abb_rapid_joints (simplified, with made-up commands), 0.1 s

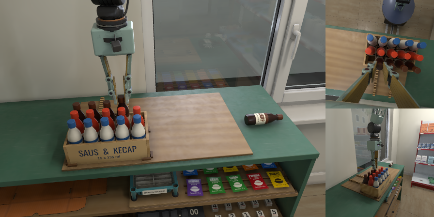R joints 15 42 111 0 26 -15, 725 -186 181, 0 0 -100, 0 100 0, 24. Torso joints 225. Base. Camera -77 -256 647, 83 -7 -55, -10 -99 -2
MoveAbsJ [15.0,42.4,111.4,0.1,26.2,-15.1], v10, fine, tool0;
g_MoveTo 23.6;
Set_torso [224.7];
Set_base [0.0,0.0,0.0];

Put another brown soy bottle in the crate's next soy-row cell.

MoveAbsJ [15.0,43.7,111.7,0.1,24.4,-15.0], v150, fine, tool0;
g_MoveTo 0.0;
